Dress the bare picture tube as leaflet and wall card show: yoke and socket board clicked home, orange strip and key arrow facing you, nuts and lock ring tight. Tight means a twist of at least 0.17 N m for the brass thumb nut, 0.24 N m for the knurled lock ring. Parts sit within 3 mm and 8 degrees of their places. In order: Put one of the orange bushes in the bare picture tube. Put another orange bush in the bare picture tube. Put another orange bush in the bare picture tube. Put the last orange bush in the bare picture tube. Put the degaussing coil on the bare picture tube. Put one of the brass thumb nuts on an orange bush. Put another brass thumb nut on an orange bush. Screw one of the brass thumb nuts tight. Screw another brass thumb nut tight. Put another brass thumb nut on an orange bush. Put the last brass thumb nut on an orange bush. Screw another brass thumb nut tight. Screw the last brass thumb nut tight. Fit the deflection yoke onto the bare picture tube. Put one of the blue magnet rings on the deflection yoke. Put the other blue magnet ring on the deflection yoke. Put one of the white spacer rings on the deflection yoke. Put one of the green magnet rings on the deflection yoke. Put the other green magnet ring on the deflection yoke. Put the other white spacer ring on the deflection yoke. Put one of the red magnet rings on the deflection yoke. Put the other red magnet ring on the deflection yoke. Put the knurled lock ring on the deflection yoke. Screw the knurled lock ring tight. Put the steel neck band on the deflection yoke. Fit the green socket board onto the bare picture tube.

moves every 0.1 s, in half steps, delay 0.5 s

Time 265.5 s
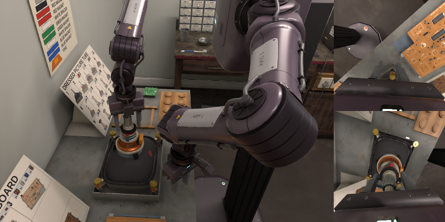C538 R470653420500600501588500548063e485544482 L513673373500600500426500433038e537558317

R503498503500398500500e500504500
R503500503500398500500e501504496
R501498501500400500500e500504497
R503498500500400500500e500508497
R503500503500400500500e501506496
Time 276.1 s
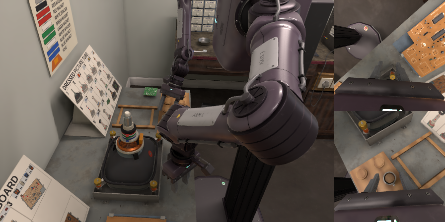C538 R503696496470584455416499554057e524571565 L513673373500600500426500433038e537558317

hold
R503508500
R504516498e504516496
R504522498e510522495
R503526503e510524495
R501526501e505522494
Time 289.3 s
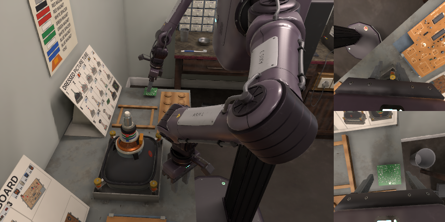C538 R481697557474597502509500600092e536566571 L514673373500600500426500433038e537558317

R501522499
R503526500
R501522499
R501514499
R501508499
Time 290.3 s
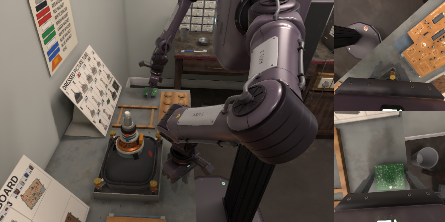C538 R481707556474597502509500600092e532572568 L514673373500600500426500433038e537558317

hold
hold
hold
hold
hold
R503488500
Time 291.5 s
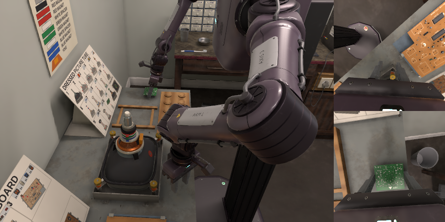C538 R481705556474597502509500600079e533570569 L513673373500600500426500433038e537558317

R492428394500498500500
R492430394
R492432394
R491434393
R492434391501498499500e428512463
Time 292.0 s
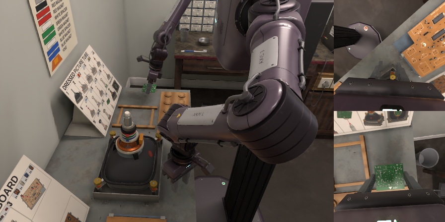C538 R480689538474596502509500600079e534564571 L514673373500600500426500433038e537558317

R492434391e415508450
R492434391e410508438
R491436390500500500500e408508425
R492438388e402492411
R494438387500498500500e397456393
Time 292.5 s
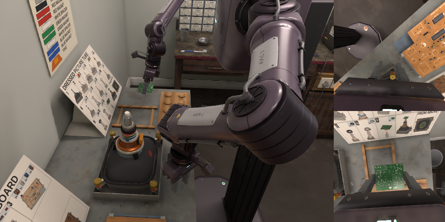C538 R477670508474596502508500600079e523565566 L514673373500600500426500433038e537558317

R492436388e404422383
R494438390e424410374
R495442388e445402366
R494444387e467400368
R494444390499498499500e489412374
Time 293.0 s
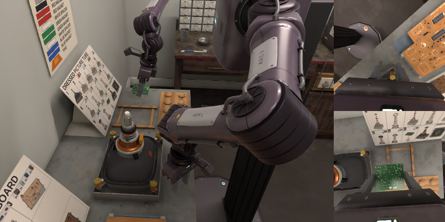C538 R474652478474596502506500600079e497562544 L514673373500600500426500433038e537558317

R494450393e501440388
R492458394e505472398
R494472410e507492413
R496486428
R499502455499498501500
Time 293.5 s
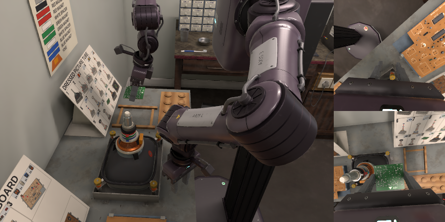C538 R471636446474596502506499600079e484536508 L514673373500600500426500433038e537558317

R501512482
R501510496
hold
hold
hold
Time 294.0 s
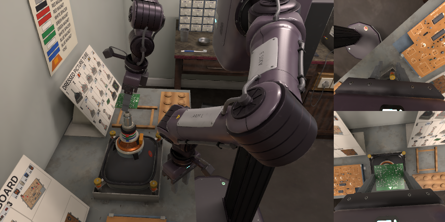C538 R469628421474597502505500600079e485532487 L514673373500600500426500433038e537558317

hold
hold
R503498506
hold
hold
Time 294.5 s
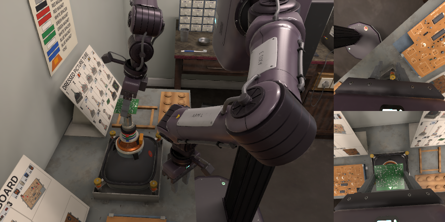C538 R469630420474597501505500600079e485533486 L514673373500600500426500433038e537558317

hold
hold
hold
hold
hold
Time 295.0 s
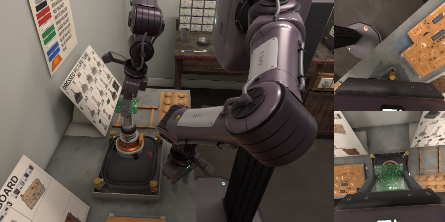C538 R469630420474597501504500600079e485533486 L514673373500600500426500433038e537558317

hold
R500502506
R499506507500502500500
R499512504
R501514501
R503514503
R503514503
R503514503
R503514503
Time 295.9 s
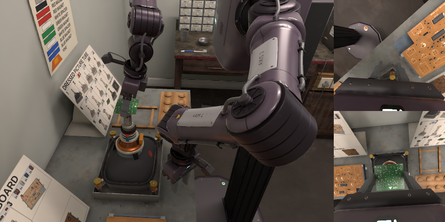C538 R469632420474597502505500600079e485534486 L514673373500600500426500433038e537558317

R503514503
R503512503
R503516503
R503518503
R503518503
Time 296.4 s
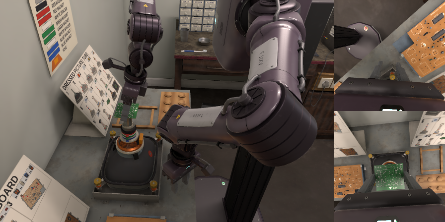C538 R469636420474597502505500600079e485537485 L514673373500600500426500433038e537558317

hold
hold
R503512503
R503504503
R503498503
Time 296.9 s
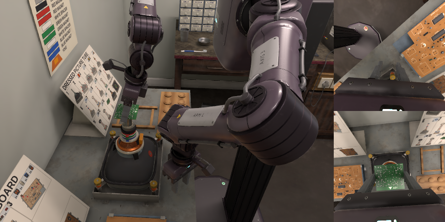C538 R469636420473596501505500600079e485537485 L514673373500600500426500433038e537558317

R503492503
R503490503
hold
hold
R503490503500500500514
hold
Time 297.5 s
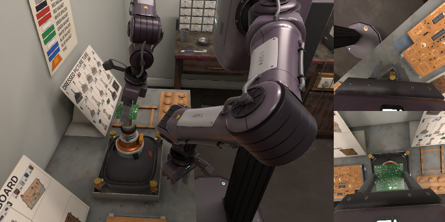C538 R469636420474596501505500600079e485537485 L513673373500600500426500433038e537558317

hold
hold
hold
hold
hold
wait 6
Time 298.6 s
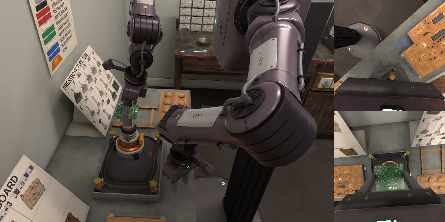C538 R469636420474596501505500600080e485537486 L513673373500600500426500433038e537558317

hold
hold
R503494503
R503486503
R503474503
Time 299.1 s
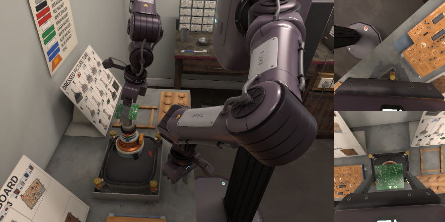C538 R469635420474596502505500600093e485537486 L514673373500600500426500433038e537558317

R502466507500502500500
R504466528501516496500e506464514
R509470555500532492500e509448525
R511482587497546489500e503460558
R514496611495556487500e496488589
R515508621494558486500e496510606
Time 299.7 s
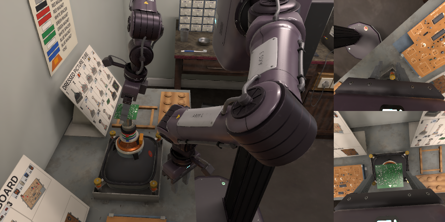C538 R469631420474596502506500600093e485534487 L514673373500600500426500433038e537558317

R514516623492558485500e504518613
R514520620491560486500
R515522613491558489500
R515522599491550492500
R512520580493542493500
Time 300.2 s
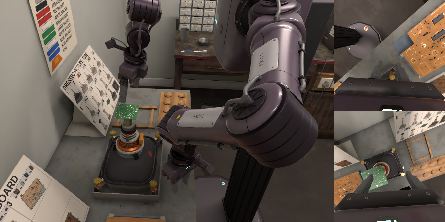C538 R471627441485599507543500590093e486527506 L514673373500600500426500433038e537558317

R510514556496530496500
R505508535497516497500
R502504516499508499500
hold
hold
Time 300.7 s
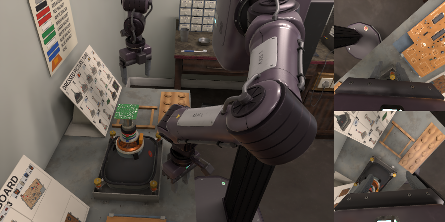C538 R474633471498600502583500556093e493534537 L514673373500600500426500433038e537558317

hold
hold
hold
hold
hold
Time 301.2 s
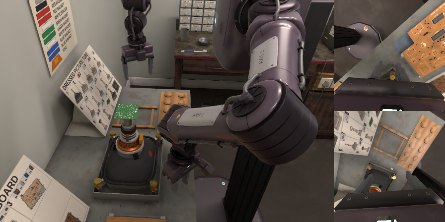C538 R475635478500600500589500545093e496536542 L514673373500600500426500433038e537558317

hold
hold
hold
hold
hold
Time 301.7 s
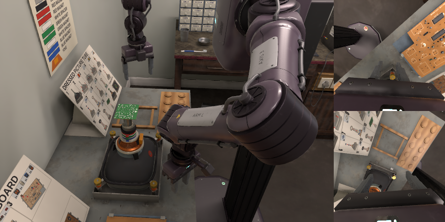C538 R475635478500600500589500545093e495535542 L514673373500600500426500433038e537558317

hold
hold
hold
hold
hold
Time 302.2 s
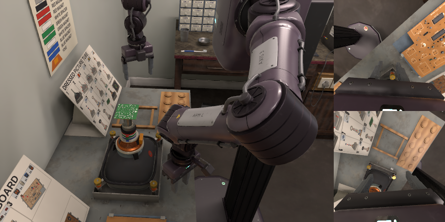C538 R475635477500600500589500545093e495535542 L514673373500600500426500433038e537558317

done
